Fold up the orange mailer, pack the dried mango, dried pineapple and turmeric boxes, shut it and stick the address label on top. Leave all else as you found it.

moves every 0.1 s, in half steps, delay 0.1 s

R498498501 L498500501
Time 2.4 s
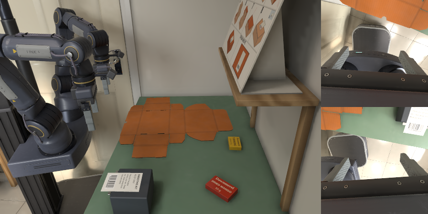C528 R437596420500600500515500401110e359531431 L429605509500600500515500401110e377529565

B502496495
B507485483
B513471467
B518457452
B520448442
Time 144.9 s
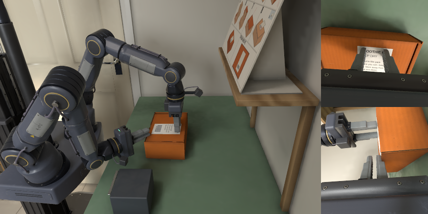C528 R478626446582499557501600501008e433553388 L505630453502600500484500401036e436544482

L431508512
L430508510
L430508510
L433508510
R503504500497500503510 L441502511501498504505
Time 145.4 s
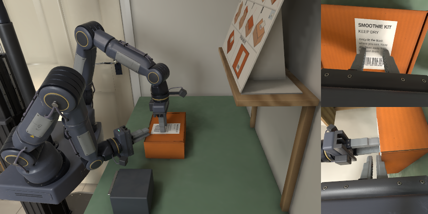C528 R478626446582499558501600501008e433553388 L490630455502600500484500401036e426537487

R506484500 L457482505
R506458495498502501522 L481454506500500503513
R505436475 L501430526
R506434445500500500533 L509424550498500501522
R511446420 L517436575
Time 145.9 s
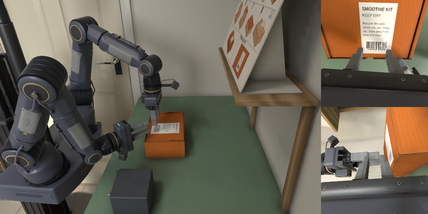C528 R479618442582500557500600500030e423545386 L486621459500600500484500401055e421534492

R516458405500500500513 L524450590500500500508e494490545
R517468403 L524462595
R516472405 L524462595500500500504
R512476416 L524462598
R509482440 L524464593
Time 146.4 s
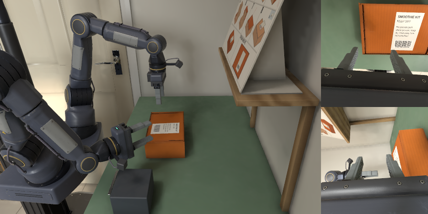C528 R483608418582500557500600500050e403538378 L492608482500600499485499401070e419531504

R505488466 L519468581
R501494489 L512476561
L507486533
hold
L498500501
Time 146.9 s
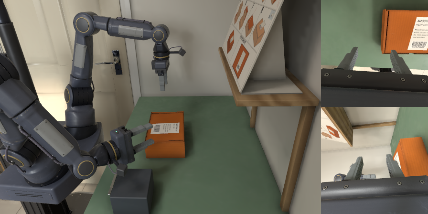C528 R484606412582500557500600500050e399537377 L496602497500600499484499401070e420531512

hold
hold
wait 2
R500500503
hold
hold
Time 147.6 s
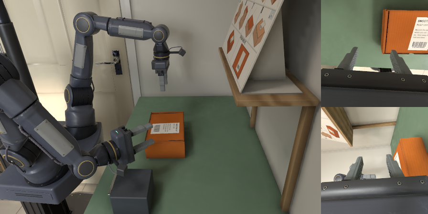C528 R485606412582500557500600500050e399537377 L496603497500600500485500401070e420531512

hold
hold
hold
hold
hold
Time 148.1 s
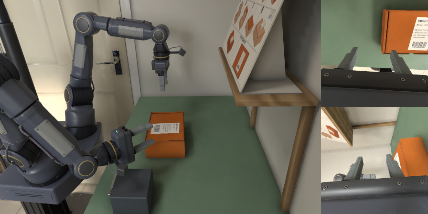C528 R485606412582500557500600500050e400537377 L496603497500600500485500401070e420531512

hold
hold
